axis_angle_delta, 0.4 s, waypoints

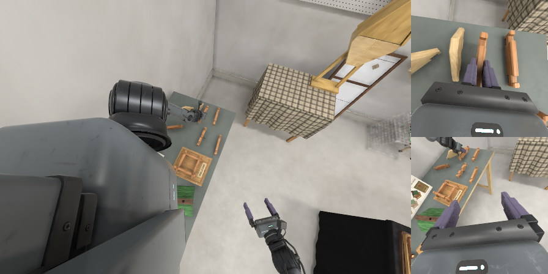R 396 -29 334, -8 81 -58, 100 6 -5, 94. L 218 647 70, 35 54 -77, 83 -55 -1, 17. Base. Camera 166 56 1044, 4 36 -93, 99 -11 0

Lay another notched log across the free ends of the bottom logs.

right position: -0.1 0.0 0.0; rotation: -0.87 -0.05 -0.50 0.1
left position: -3.2 -9.8 2.0; rotation: 0.00 -0.01 -1.00 24.6; gripper: 0.0
base: 0.0 0.0 0.0
